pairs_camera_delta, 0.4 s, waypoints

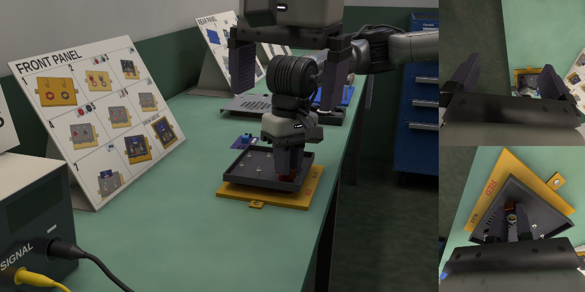R 132 37 913, 0 94 34, -89 16 -42, 16. L 71 -63 511, -1 92 39, -84 -22 50, 94. Camera 410, 0 -94 -34

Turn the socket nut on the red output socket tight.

R: position x=-4 y=+0 z=+0 rotation rx=+0.0 ry=+49.3 rz=+17.8 grip=-7 | L: position x=+0 y=+0 z=+0 rotation rx=+0.0 ry=-0.1 rz=+0.0
